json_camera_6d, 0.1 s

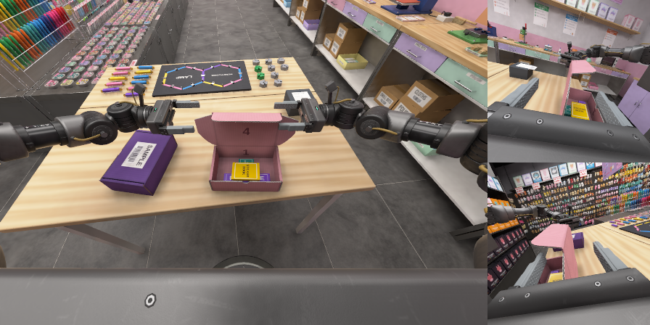R 113 -146 537, -100 2 -1, -2 -80 59, 90. L -157 -144 537, 100 -2 1, 2 79 -61, 110. Base. Head 0 54. Camera 551, 0 -59 -81
{"right": {"position": [0.113, -0.146, 0.537], "rotation": [-0.003, -0.594, -0.804, -0.024, -0.804, 0.594], "gripper": 0.090}, "left": {"position": [-0.157, -0.144, 0.537], "rotation": [-0.002, -0.606, -0.795, 0.022, 0.795, -0.606], "gripper": 0.110}, "base": [0.000, 0.000, 0.000], "head": [0.001, 0.943]}

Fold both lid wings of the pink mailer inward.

{"right": {"position": [0.109, -0.150, 0.539], "rotation": [-0.003, -0.590, -0.807, -0.024, -0.807, 0.590], "gripper": 0.110}, "left": {"position": [-0.109, -0.146, 0.537], "rotation": [-0.001, -0.589, -0.808, 0.025, 0.808, -0.589], "gripper": 0.110}, "base": [0.000, 0.000, 0.000], "head": [0.001, 0.943]}
